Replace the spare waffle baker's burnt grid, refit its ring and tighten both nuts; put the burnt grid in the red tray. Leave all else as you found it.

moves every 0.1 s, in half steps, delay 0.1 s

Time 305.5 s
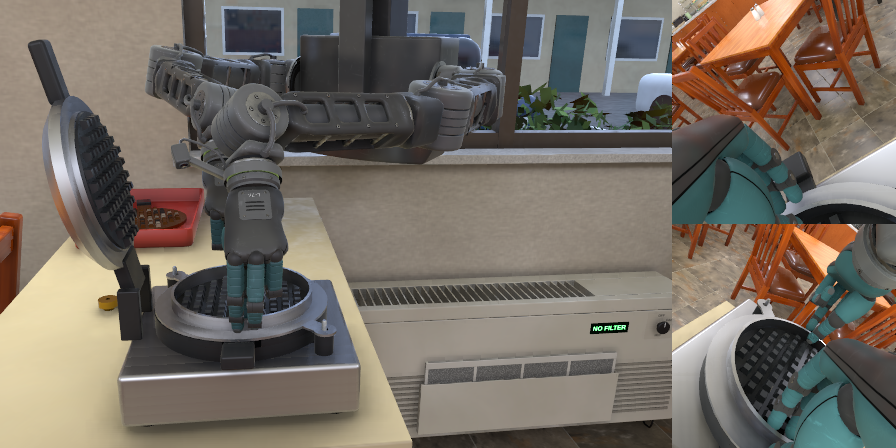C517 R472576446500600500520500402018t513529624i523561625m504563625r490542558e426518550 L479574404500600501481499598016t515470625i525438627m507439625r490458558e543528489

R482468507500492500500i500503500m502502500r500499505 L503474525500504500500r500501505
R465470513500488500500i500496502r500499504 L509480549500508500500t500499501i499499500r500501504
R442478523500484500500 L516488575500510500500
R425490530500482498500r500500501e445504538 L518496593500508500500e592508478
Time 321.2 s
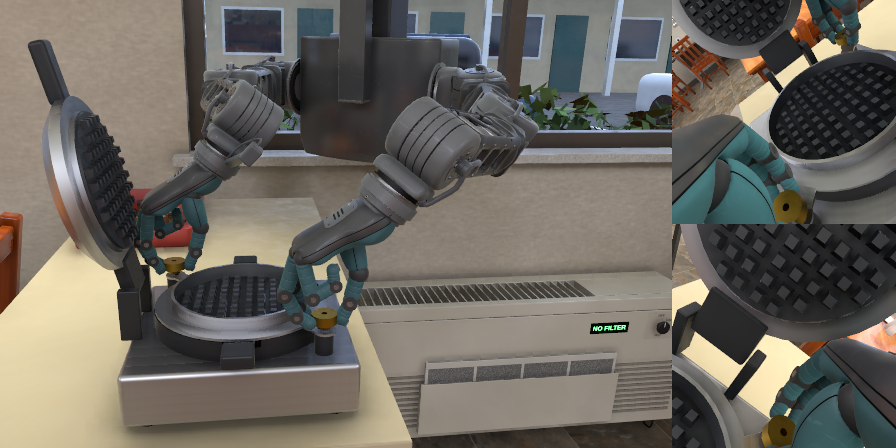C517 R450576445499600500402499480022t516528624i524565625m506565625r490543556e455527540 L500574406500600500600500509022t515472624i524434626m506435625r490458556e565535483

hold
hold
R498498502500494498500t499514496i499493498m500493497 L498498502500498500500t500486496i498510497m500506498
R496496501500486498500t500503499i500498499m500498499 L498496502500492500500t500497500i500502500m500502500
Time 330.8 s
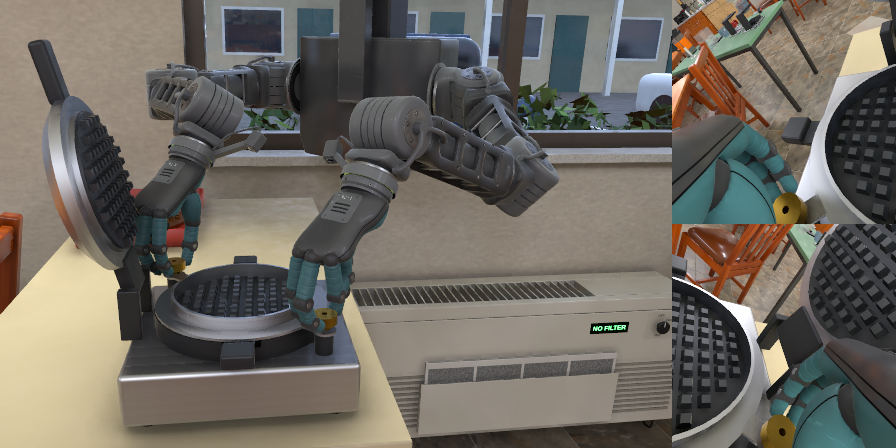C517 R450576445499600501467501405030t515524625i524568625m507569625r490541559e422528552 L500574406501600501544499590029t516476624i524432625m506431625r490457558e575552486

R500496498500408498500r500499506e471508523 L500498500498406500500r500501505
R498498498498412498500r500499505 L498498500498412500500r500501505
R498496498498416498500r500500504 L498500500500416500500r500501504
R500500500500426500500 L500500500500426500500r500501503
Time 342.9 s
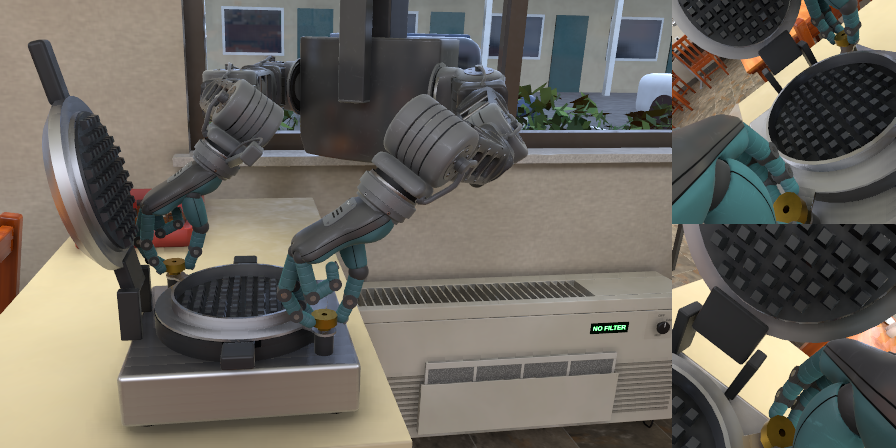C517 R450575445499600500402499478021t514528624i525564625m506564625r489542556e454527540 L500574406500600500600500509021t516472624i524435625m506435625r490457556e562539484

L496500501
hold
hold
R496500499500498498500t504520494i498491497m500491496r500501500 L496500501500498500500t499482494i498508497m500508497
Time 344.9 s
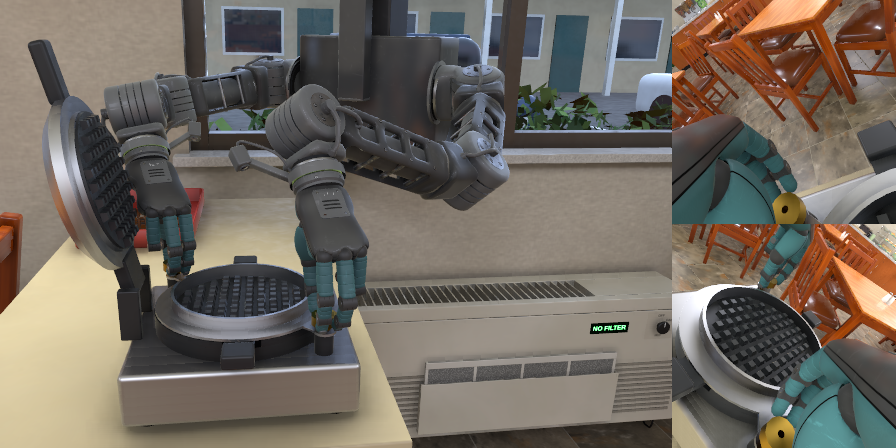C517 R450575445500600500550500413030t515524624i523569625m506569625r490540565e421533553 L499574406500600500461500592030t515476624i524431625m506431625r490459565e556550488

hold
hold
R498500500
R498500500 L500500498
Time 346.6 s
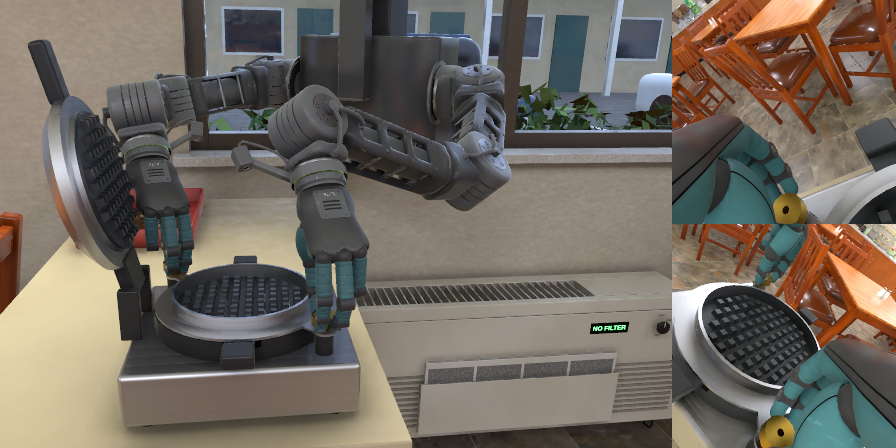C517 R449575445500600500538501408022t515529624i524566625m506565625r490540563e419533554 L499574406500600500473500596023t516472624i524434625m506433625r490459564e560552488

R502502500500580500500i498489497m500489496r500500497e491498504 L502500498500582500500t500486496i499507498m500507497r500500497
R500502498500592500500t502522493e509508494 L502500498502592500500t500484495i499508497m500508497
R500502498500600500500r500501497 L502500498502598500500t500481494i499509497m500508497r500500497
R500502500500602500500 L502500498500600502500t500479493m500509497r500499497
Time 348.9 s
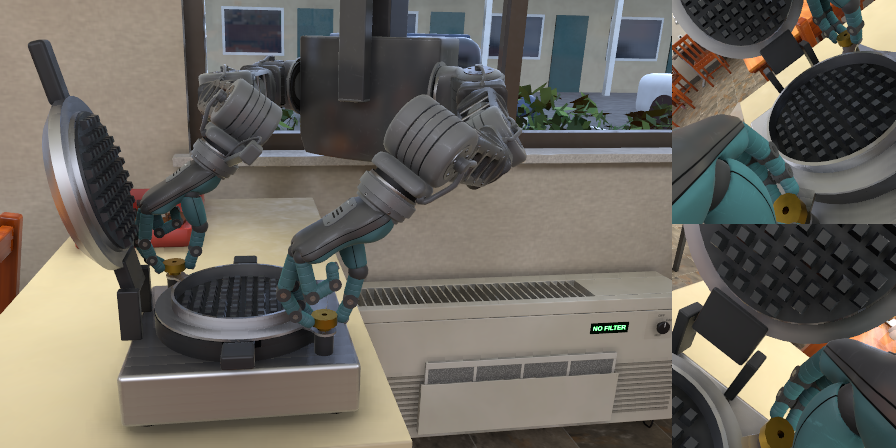C517 R449575445499600500403499475024t514526625i524565625m507564625r490543555e452528540 L500574406500600500599500512024t516473624i525435625m506434625r490457556e563541485

R498502502502428498500i500502500 L500502500500428500500
R500502500502414498500 L500500502500414500500m500500501
R502500500500402500500i500499500e405508544 L500500500500404500500m500501500r500501502
R502498500500398500500 L498500500500400500500t499500500m501500500r500501505
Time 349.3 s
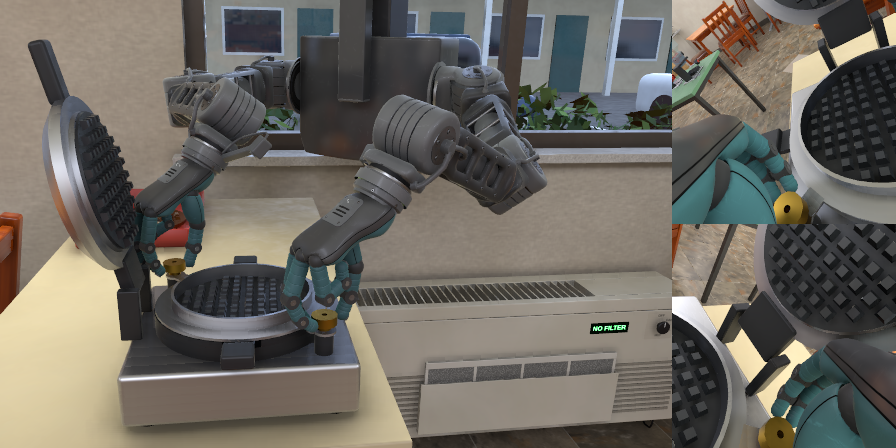C517 R449576445500600501426500433030t513523624i524569625m507568625r490543555e433531546 L500574406501600500581499559029t516475624i524432625m506431625r490457556e573552486

R500498502500398498500r500500501 L496500501500400502500i499499500r500501505
R502498500500402498500t501500500i500501500m500501500r500499505 L496498501500404502500m500499500r500501506
R502498500500408498500e476506520 L500498500500408500500r500501505
R502498498498412498500r500499505 L500500498500412498500r500501504
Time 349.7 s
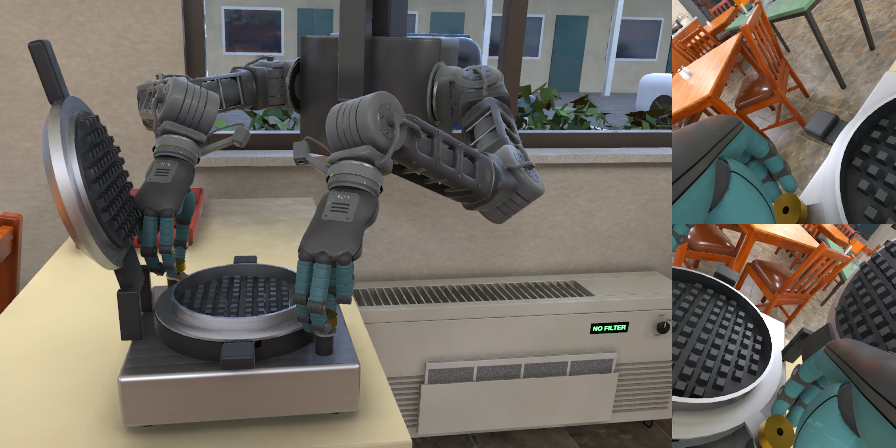C517 R450575445499600501498501400030t514524624i524568625m507569625r490542558e419533555 L500574406499600500515500599030t515475624i524431625m506431625r490459563e567555488

R498498498498414500500r500499505e512506492 L498498500500414500500
R500500498498434500500 L498500502500434500500
R502498498498466500500t501501500r500499504 L500500500500466498500
hold
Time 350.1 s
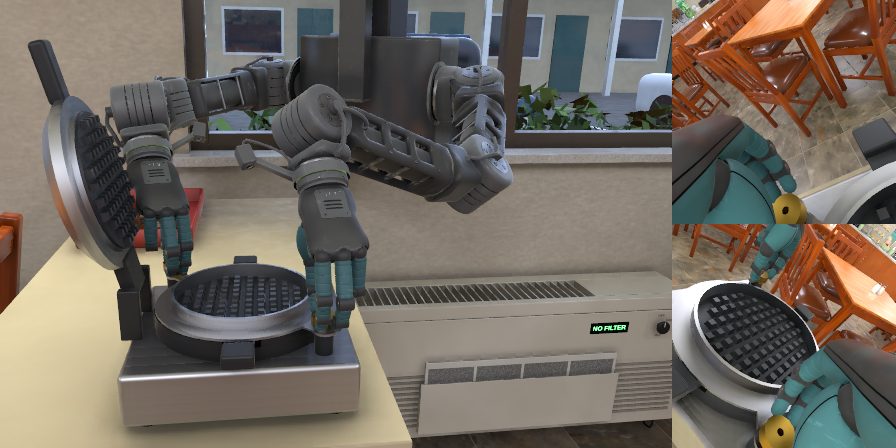C517 R449575445500600500546500411030t514524624i524569625m507569625r490541563e421534553 L499574406499600500465500594030t515476624i523431625m506431625r490460566e557551488

hold
L500500502
hold
Rt500505500i500496500m500496500 Lt500495500i500504500m500505500
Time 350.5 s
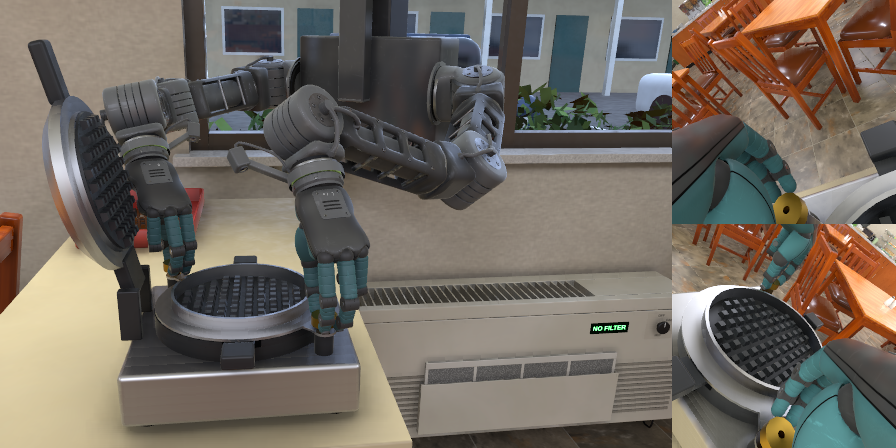C517 R450575445500600500550500413029t515524624i524569625m507569625r490541566e421535553 L500574406500600500461500592030t515476624i523431625m506431625r490460566e556550488

R500500500500502500500 L500502500500502500500
R500500500500504500500t500501500m500496500 L500500500500504500500
R500500500500504500500m500501500 L500500500500506500500t500499500i500499500m500501500
R500500500500506500500t501510498i500498500m499497499 Lt500491498i500503499m500504498r500500499
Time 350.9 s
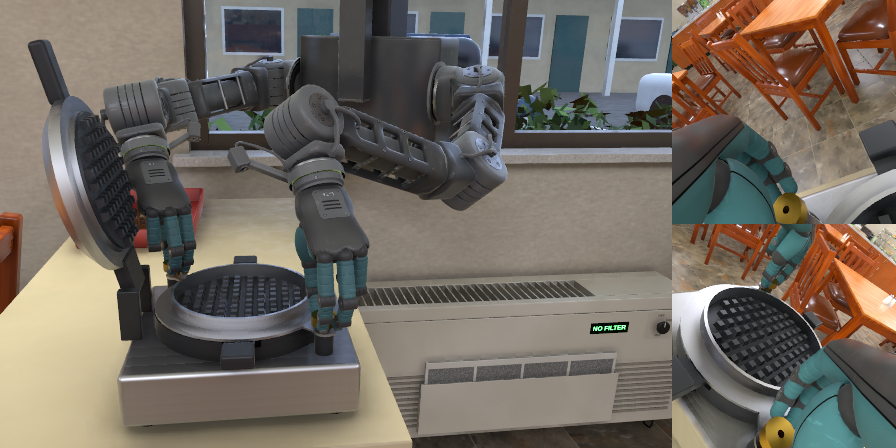C517 R450575445500600500548500412025t515525625i524566625m507566625r490541566e421535553 L500574406500600500463500593025t515473625i524433625m506433626r490460566e557551488

Rt502519495i499494499m499493498r500500497 L500502500500504500500t501482495i499507498m500508497r500500497
R500500500500510500500t503525492i499490497m499490496 L500500500500510500500t502477492i499510497m500511495
R500500500500536500500r500500497 L500500498500538500500m500511496r500500497
R500500500502566500500i498489496m500490496r500500497 L500500498500566502500i499510498m500512496r500500497
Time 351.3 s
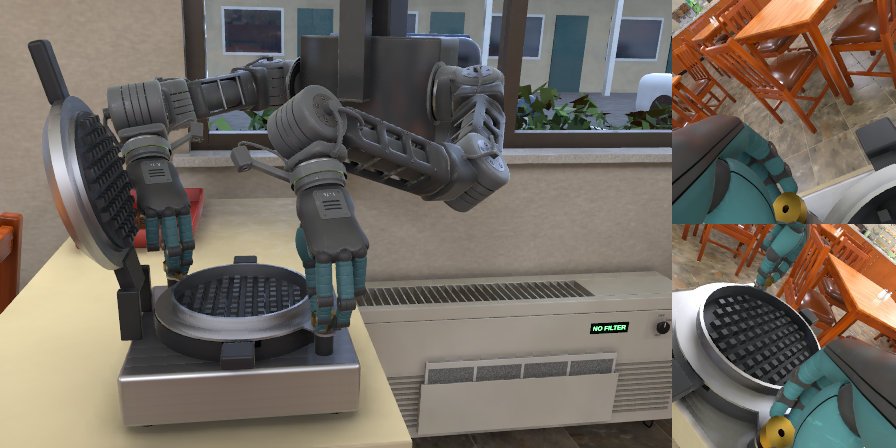C517 R450575445500600500544500410022t515528624i524565625m506565625r490541563e420535553 L500574406500600500467500594022t516471624i524434625m506434625r490460563e558551488

R500500498500582500500 L500500498500582502500m500511496e568518495
R498500498500588498500r500500497 L500500498500588500500t501478493r500500497
R498500498500592498500i498489497r500501497 L500500498500592500500r500499497
R498502498500596500500 L500500498502596500500
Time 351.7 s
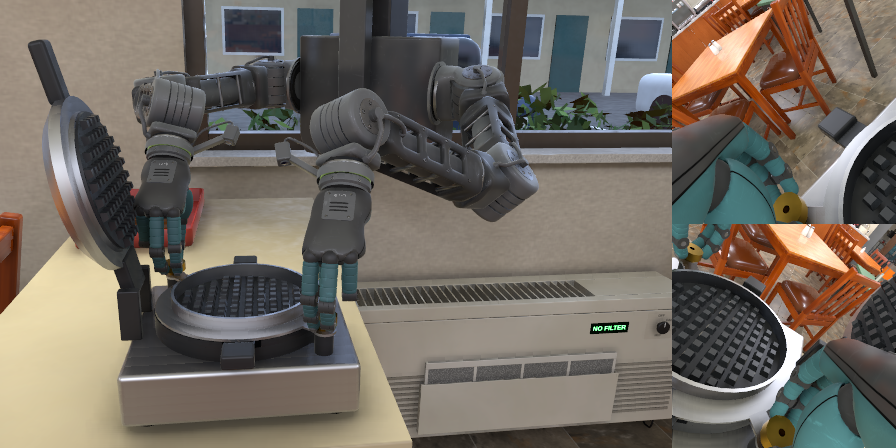C517 R450575445500600501492501400021t515529624i524565625m506565624r490541560e419531554 L500574406500600500521500598021t516471624i524435625m506435625r490460560e570555487

R498502500500600500500r500501497 L500500498502600500500
R498502500500600500500e580486457 L500500498500600502500i498509497r500499498
R496502499500594500500 L498500500500594502500
R496502499500580500500t503523492m500491497r500501499 L498502500500580502500
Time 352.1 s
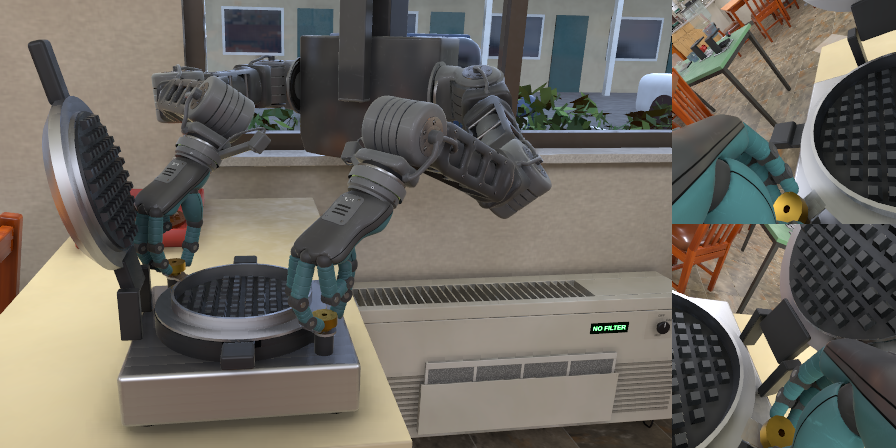C517 R450575445501600500429501430021t515528624i524565625m506564624r490542557e431528547 L500574406500600500580500561021t516471624i524435625m506435625r490458557e573552486

R496502499500570500500 L498502500500570500500
R496502499502556500500 L498502500500556500500
R498502502502532500500 L498500500500530500500
R498502502
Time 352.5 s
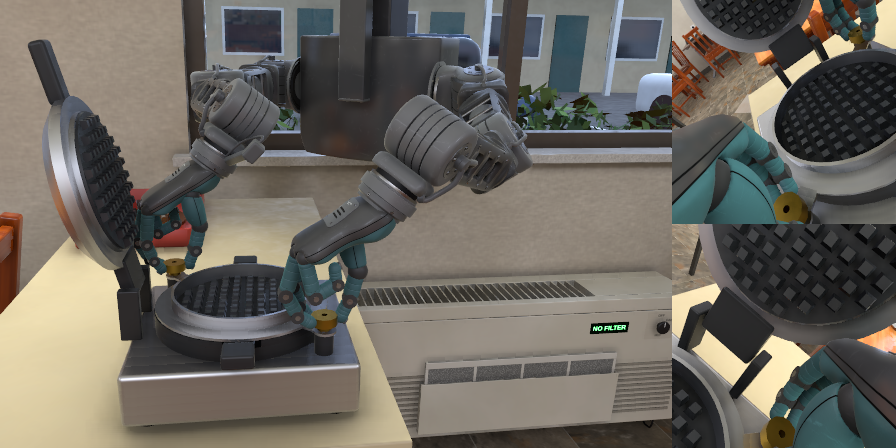C517 R450575445500600500403500474021t514528624i523564625m506564624r490543556e451527541 L500574406500600500599500513021t517471624i523435625m506435625r490458556e563541485

hold
hold
R496502501500498500500t502515496i499494498m500495498 Lt499486496i499506498m500506498r500499500
R496502499500492500500t500502500i500499500m500499500 L498502502500492500500t500498500i500501500m500501500r500499500
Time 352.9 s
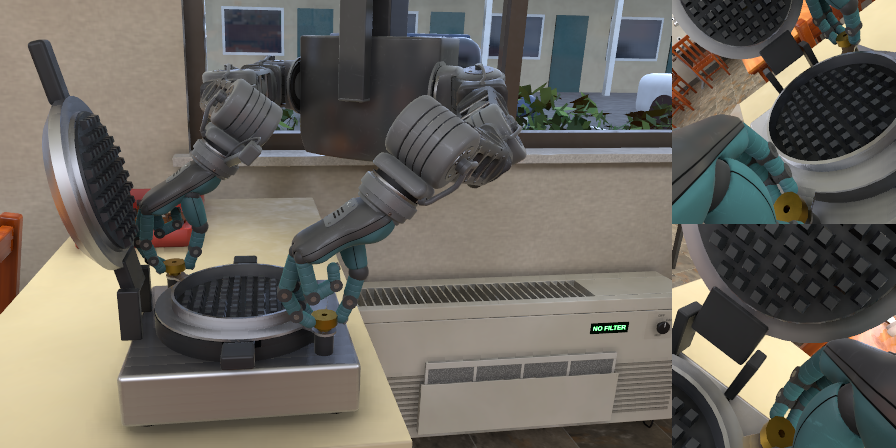C517 R450575445500600500402500479021t514528624i524564625m506564625r490543556e454527540 L500574406500600500600500510021t517471624i523435625m506435625r490458556e562539484

R496502499500468500500t500498500i500502500m500502500 L498500500500468500500t500502500i500498500m500498500r500501500
R498502500500444500500t500497500i500504500m500504500e402500523 L498500500500444500500t500503500i500496500m500496500r500501500
R498502502500428500500 L498502500500430500500m500497500
R500500502502414498500i500502500m500502500 L500500500500416500500i500499500
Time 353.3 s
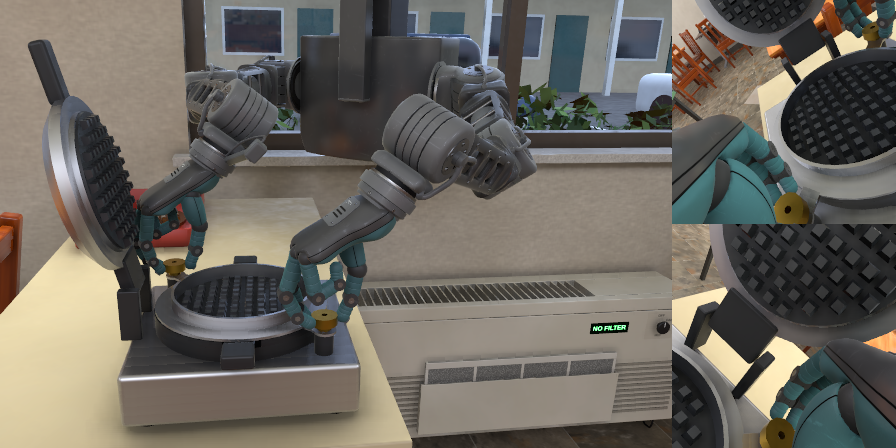C517 R449576445499600500412499453028t515523625i524567625m506567625r490543556e438528544 L500574406500600500593500537028t516475625i524432625m506432625r490458556e570550486

R502500500502402498500 L500498500500404500500i500501500
R502500500500398498500e418510545 L498500502500400500500i500501500r500501502
R502500500498398498500 L498500502500400500500t499500500i500500501r500501505
R500498500498402498500r500499503e453510531 L498498500500404502500i500499500r500501505
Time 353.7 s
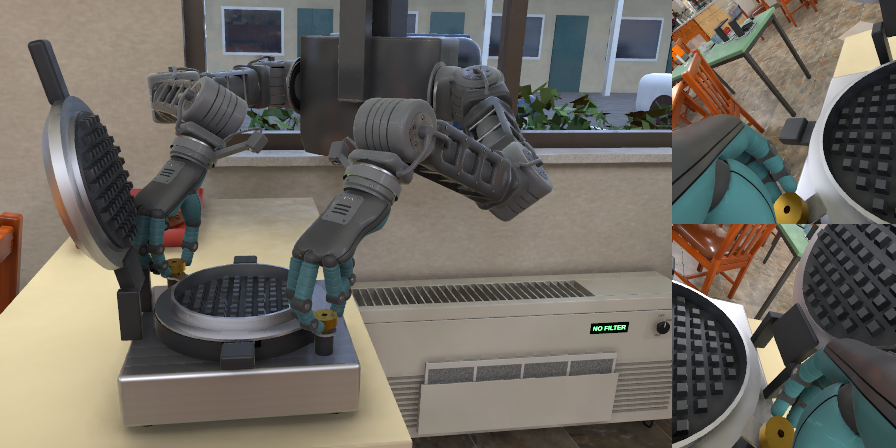C517 R449576445499600501462501408029t514523624i524568625m506568625r490543556e421530553 L500574406500600500549500587029t516475624i524432625m506431625r490459557e573555487

R502498500498406500500m500501500r500498505 L498498498500408500500i500499500r500501506
R502496498498412500500i500501500r500499505 L500500498500412500500r500501505
R500498498500416498500r500499504e511512496 L500500500500416500500r500500504
R502498498500430498500 L500500502500432500500
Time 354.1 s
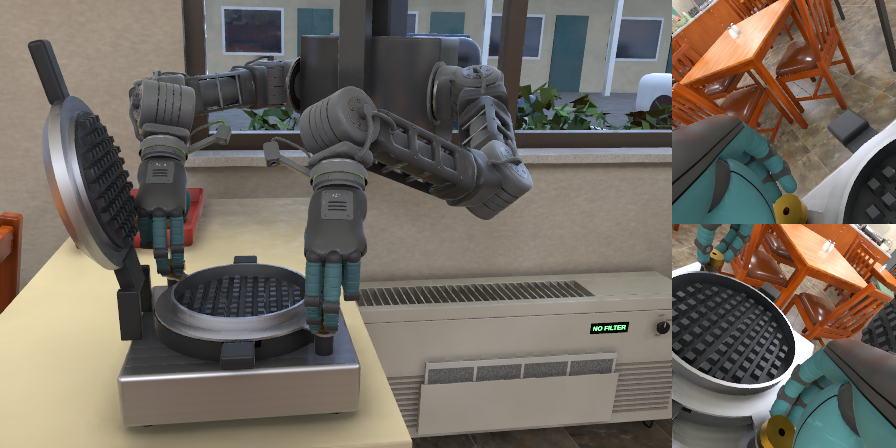C517 R450576445499600501519501402030t514523624i524568625m506569625r490541560e418532555 L500574406499600500492500600029t515475624i524431625m506431625r490460564e565553487

R502498500498460500500r500499503 L500498500500462498500
R502500500m500500501r500500503
Rt501501500r500500503
Rr500500502
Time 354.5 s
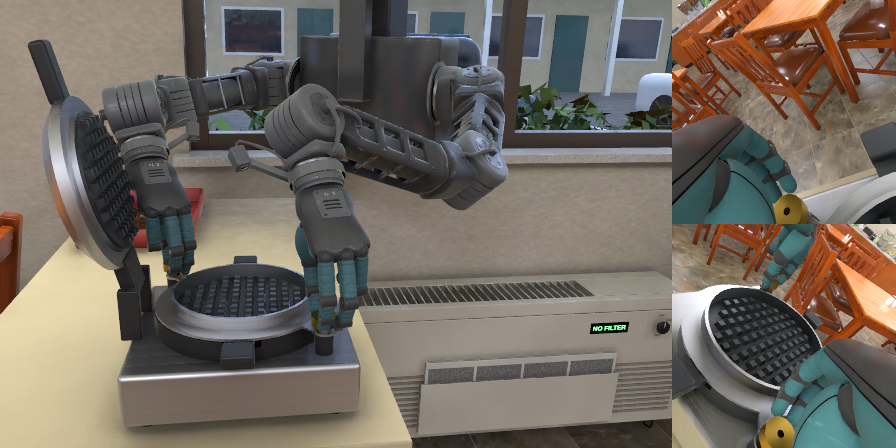C517 R450575445500600500550500413030t514524624i524569625m506569625r490540564e421533553 L500574406500600500461500592029t515475624i524431625m506431625r490460566e556550488

hold
Rt500504500i500498501m500496500 Lt500496500i500503500m500503500
R500500500500502500500t500505500i500496501m500494500 L500500500500502500500t500495500i500504500m500505500
R500500500500504500500t500505500i500496500 L500500500500504500500t500495500i500504500
R500500500500504500500t500499500i500493500m500499500 L500500500500504500500t500499500i500499500m500501500
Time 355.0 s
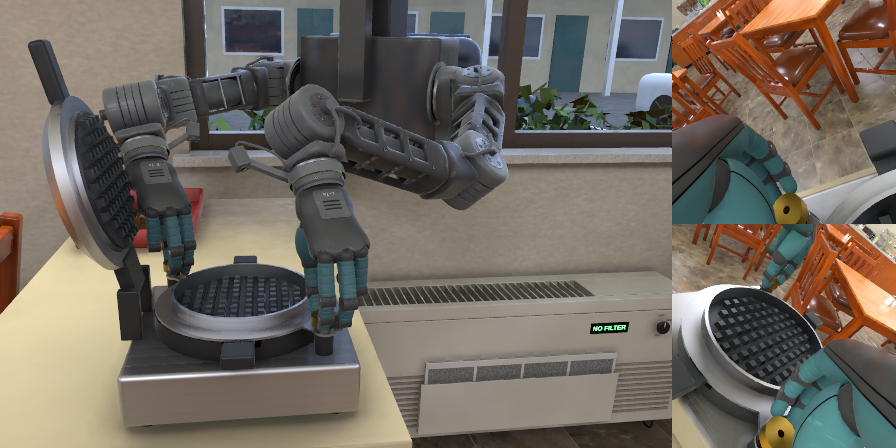C517 R450575445500600500549500413025t515526625i524567626m506566626r490540566e421533553 L500574406500600500462500593025t515474625i524433625m506433626r490460566e557550488

R500502500500504500500t500504499i500497499m500497499 L500500500500504500500t500491497i500503499m500503498
R500502500500506500500t501514496i499494498m500493497r500500498 L500502500500504500500t501482495i499507498m500507497r500500497
R498502500500508500500t502523494i498491497m499489496r500500497 L500502500500506500500t502475492i499511497m500511496
R498500500500530500500t502518495i499492498m499491497 L500500500500530500500t502477492r500500497
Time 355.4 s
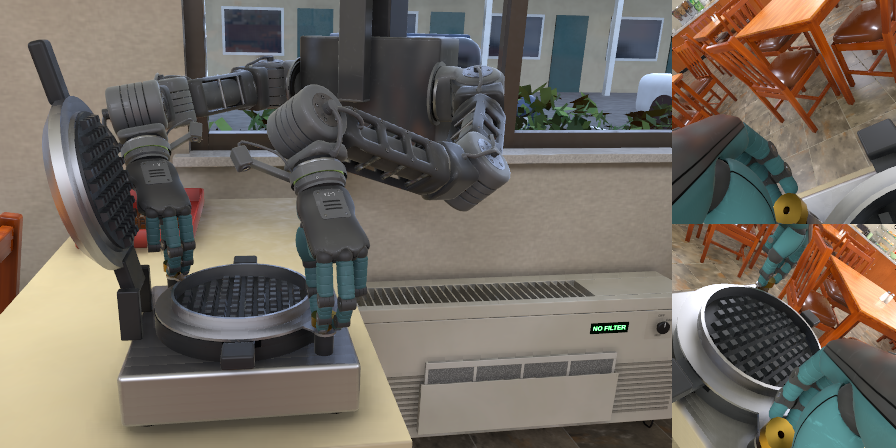C517 R450575445500600500546500411023t515527624i524565625m507565626r490540565e420533553 L500574406500600500465500594023t516472624i524434625m506434625r490459564e558551488

R500500500500560500500r500500497 L500500498500562500500r500500497e558518495
R500502500500580500500t502517495r500500497e491494504 L502500498500582500500m499511496
R500502500500590498500t503518495i498491497m500491496 L500500498500590502500r500500497
R500502500500594498500t503521493i498489496m500489495r500500497 L500500498500594502500t500478493r500499497
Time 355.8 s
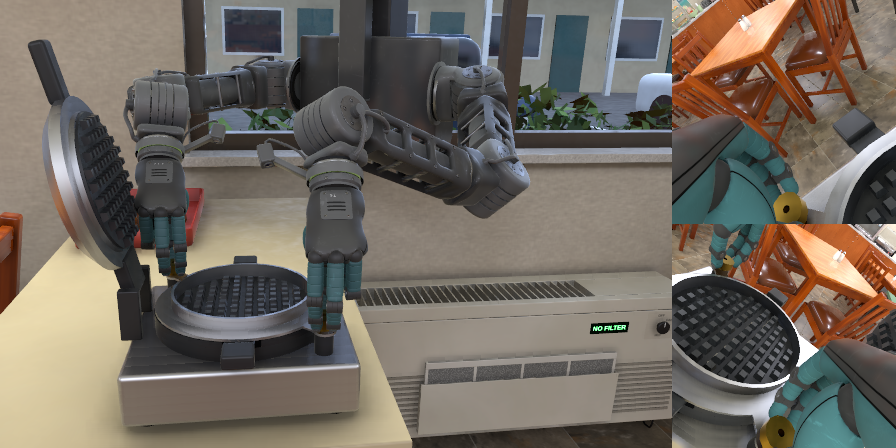C517 R450575445500600500511500401022t514528624i525565626m506565626r490540561e418532555 L500574406501600500502500600021t517471624i524435625m506435625r490459561e567554487

R500502500500598500500t504523492i497488496 L500500498500598500500
R500502498500600500500r500501497 L500500498500600500500r500499497
R498502498500600500500 L498500498502600502500
R498502500500596500500t503523493i498489497r500501498 L498500498502596502500
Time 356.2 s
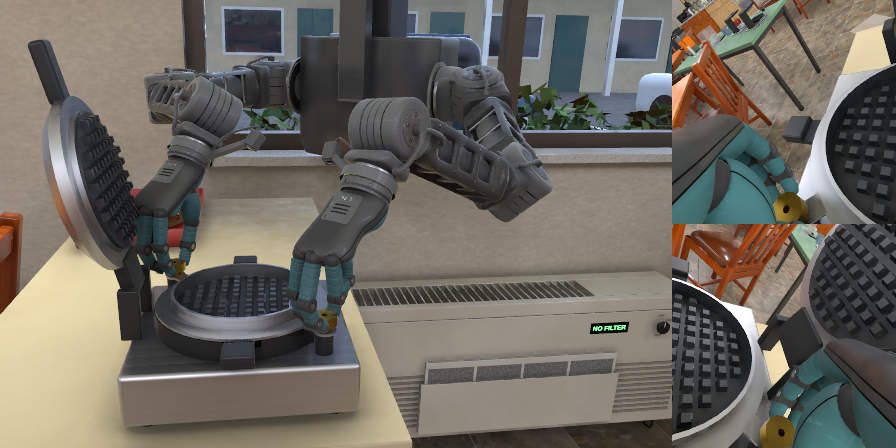C517 R450576445500600500437500423021t515527624i524564625m506564625r490541558e430529547 L500574406501600500572500569021t517471624i524435625m505435625r490458557e573552486

R498502500502582500500 L498500500500582502500m501509496r500499499
R498502500502570500500 L498500500500570502500
R498502500500558500500r500502499 L498502500500558500500t498478492
R498502502500534500500 L496500501500534500500
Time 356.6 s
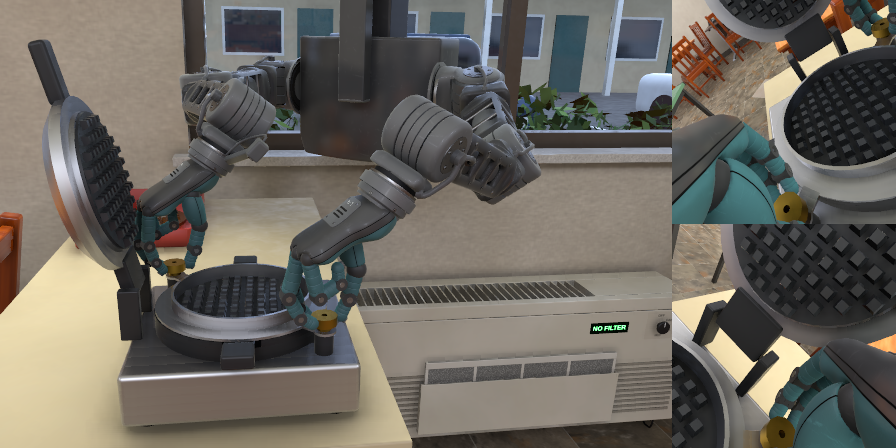C517 R450576445500600500407500464021t514527624i524564625m506564625r490542556e446529542 L500574406500600500597500524021t517471624i524435625m506435625r490458556e567545485

Rt505524492
hold
hold
R498502500500498500500t502516496i499493498m500493498 L498500502500498500500t499485496i499506498m500506498
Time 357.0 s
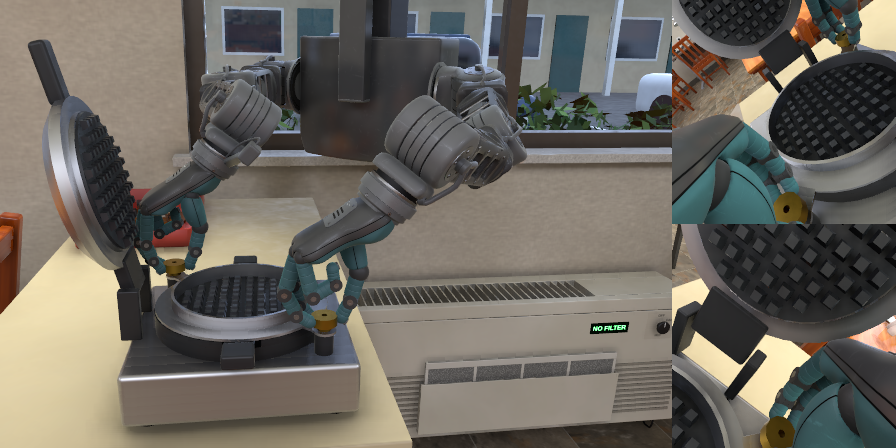C517 R450576445500600500402500479021t515527624i524564625m506564625r490543556e454528540 L500574406500600500600500509021t516471624i524435625m506435625r490457556e562540484

R498502500500490500500t500504499i500498499m500498499 L498500500500492500500t500497500i500501500m500502500
R498502500500468500500t500498500i500501500m500501500e436498512 L498500500500468500500t500502500i500498500m500499500
R498502500500444500500t500497500i500504500m500504500 L498500500500444500500t500503500i500497500m500497500
R498500500500430500500t500497500 L498502500500430500500
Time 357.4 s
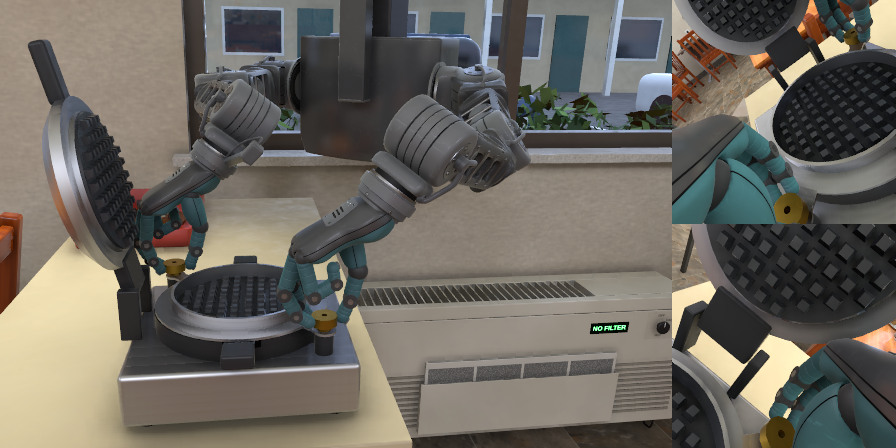C517 R449576445500600500407500464025t515524624i524565625m506565625r490543556e443528543 L500574406500600500597500525026t516474625i525434625m506434625r490457556e568547485

R500500500500416500500 L498500500500418500500
R502500500500406500500e405506544 L498498500500408500500
R502500500500400498500t500501500i500501500m500501500r500499502 L500500502500402502500
R502496500500400498500r500499505 L498500502502400502500
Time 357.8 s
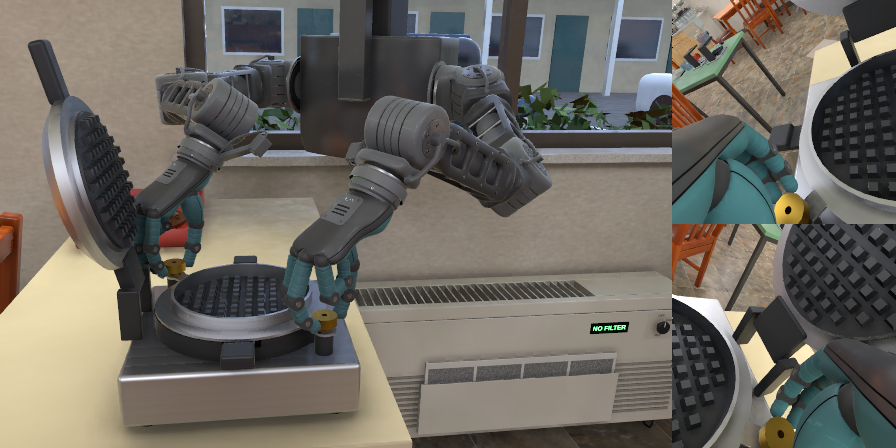C517 R449576445499600500444500417030t514522624i524568625m506568625r490543556e424530551 L500574406501600500565500576029t516476624i525432625m506432625r490457556e574554487

R502496500500404498500r500499505e455514532 L498498500500404502500r500501502
R500496498498408500500m501501500r500499506e472508519 L498498500500410500500i499499500r500501505e455490499
R500498498498410500500r500499505 L500500498500412500500t499500500m500499500r500503506
R500498498498412498500r500498504e509514496 L500498498500414500500r500502506
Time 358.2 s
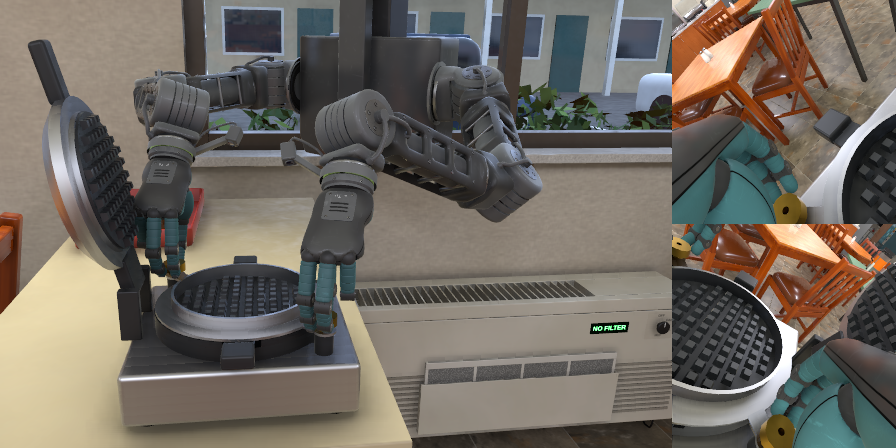C517 R450576445499600501502501400030t514523624i524569625m506569625r490542561e419532554 L500574406500600500510500599029t516475624i524432625m506432625r490458558e569554487

R502498500498428498500r500499503 L500500502500428500500r500501505
R500498500498460500500 L500500502500460498500
L500500500500486498500
R502502500500498500500 Lr500500501
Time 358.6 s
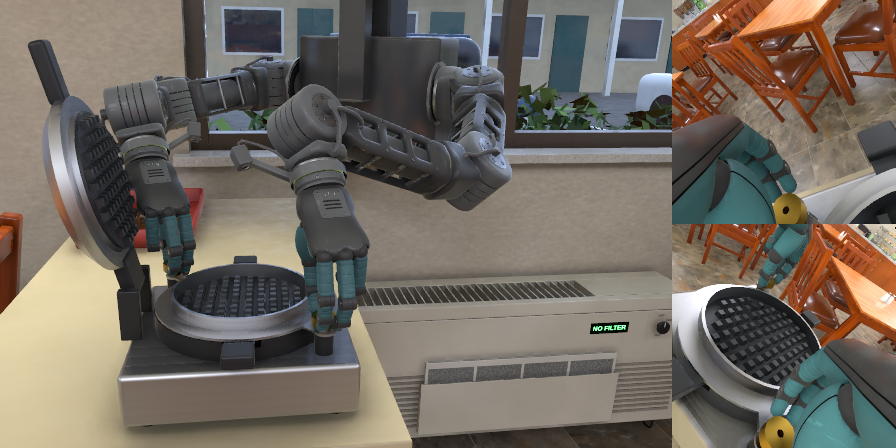C517 R450575445500600500549500413030t514524624i524569625m507569625r490541566e421534553 L500574406500600500462500592030t515476624i524431625m506431625r490460565e557550488

Rt501501500 Lr500500501
hold
Rt500505500i500495500m500495500 Lt500495500i500503500m500504500
R500500500500502500500t500505500 L500500500500504500500
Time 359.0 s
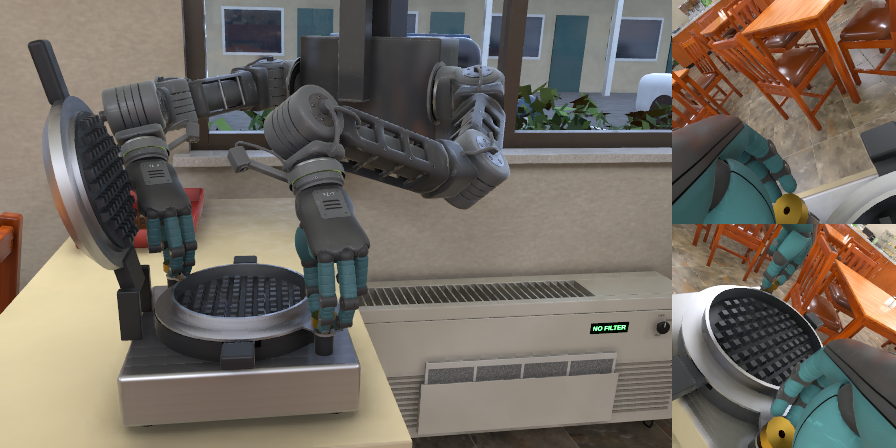C517 R450575445500600500550500413028t515525624i524568625m507569625r490541566e421534553 L500574406500600500461500592028t515475624i524431625m506431625r490460566e557550488

R500500500500504500500t500505500i500495500m500495500 L500500500502506500500i500503500m500505500
R498500500500506500500t500502500i499499500m500499500 Lt500501500i500503501m500499500
R498500500500506500500t501511497i499495499m499495498r500500499 L500502500500504500500t500499500i500499501m500501500
R500500500500506500500t502520494i498491497m499491496r500500497 L500502500500506500500t500491498i500502500m500504499r500500499
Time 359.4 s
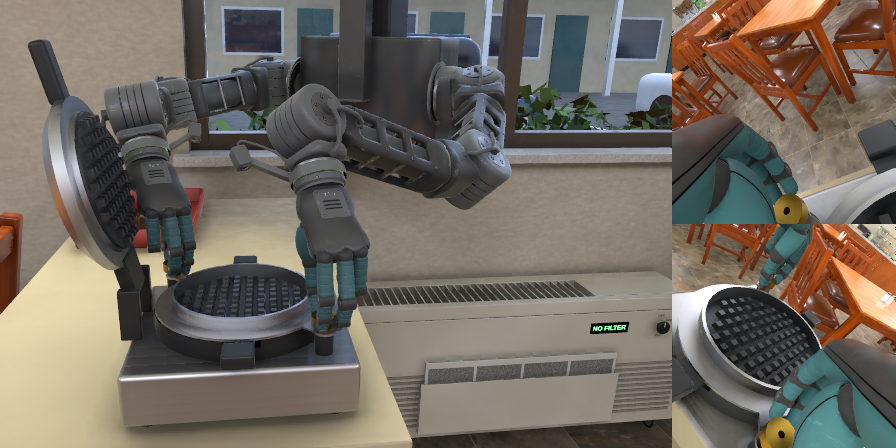C517 R450575445500600500547500412024t515526625i524565626m506566626r490541566e421534553 L500574406500600500464500593026t515474625i524434626m506432626r490460566e558550488

R500500500500516500500t503524492i498489496m499489495e491488504 L500502500500518500500t501482495i499506498m500509497r500500497
R498500500500546500500r500500497 L500500500500546500500t502476492i498510496m499512495
R498500500500572500500t503523493i498488497m500489496r500500497e486484509 L502500500500570500500r500500497e566518495
R500500500500584500500t502522493 L502500498500584502500i499510497m500512496r500500497
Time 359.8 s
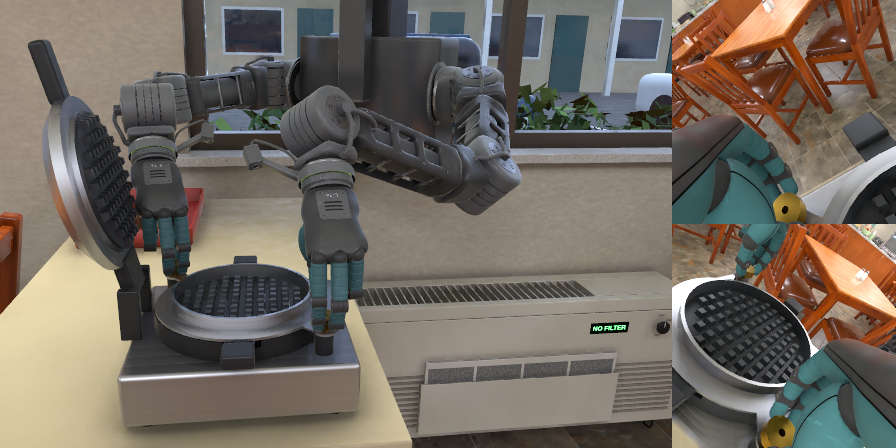C517 R450576445500600500526500403021t515528624i524565625m506565625r490541562e419532554 L500574406500600500487500599022t516471624i523434625m506434625r490460563e562552487

R500500498500588500500t501522493i498487496r500500497 L502500498500590502500t500478493
R498500498500594500500 L500500498500594500500t499478493m500511496r500500497
R498500500500598500500r500501497 L500500498500596500500
R498502500500600500500e569484461 L500500498500598502500r500499497e510496500
